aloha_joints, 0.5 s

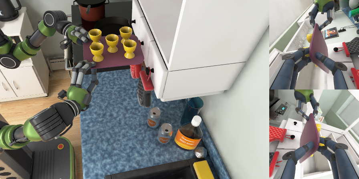R joints 25 2 132 65 -88 -66, 513 -166 498, 45 83 34, -50 -9 86, 3, tips 0 -9 144, 12 16 146, -12 6 146. L joints -10 0 135 38 -70 -50, 516 -25 498, 43 -83 34, 50 -10 -86, 3, tips 0 11 144, 12 -14 147, -12 -5 145. Torso joints 813. Camera 532 -691 1001, 16 61 -77, 98 -21 4
[-0.171, -0.006, 2.356, 0.664, -1.225, -0.876, 0.03, 0.000, 0.011, 0.144, 0.012, -0.014, 0.147, -0.012, -0.005, 0.145, 0.429, 0.040, 2.301, 1.128, -1.542, -1.152, 0.03, 0.000, -0.009, 0.144, 0.012, 0.016, 0.146, -0.012, 0.006, 0.146, 0.813]

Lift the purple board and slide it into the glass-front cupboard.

[-0.159, 0.279, 2.222, 0.646, -1.344, -0.790, 0.00, 0.000, -0.009, 0.134, 0.012, 0.007, 0.137, -0.012, 0.010, 0.138, 0.379, 0.312, 2.163, 1.092, -1.564, -1.021, 0.00, 0.000, 0.013, 0.133, 0.012, -0.003, 0.138, -0.012, -0.010, 0.137, 0.813]
